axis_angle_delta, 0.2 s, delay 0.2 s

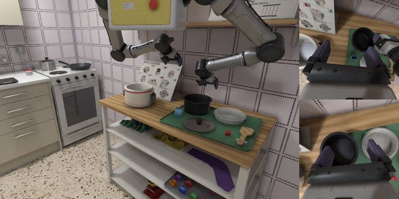R 370 -243 1056, 69 -18 -70, -25 -97 0, 94. L 326 -20 1186, 68 -18 -71, -26 -97 0, 94. Base. Camera -799 -370 1372, 85 39 -35, 41 -91 0

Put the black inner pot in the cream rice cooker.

right position: 0.0 0.0 0.0
left position: 1.8 -1.4 -3.7; rotation: 0.04 -0.03 -1.00 0.2; gripper: 8.1
base: 0.0 0.0 0.0
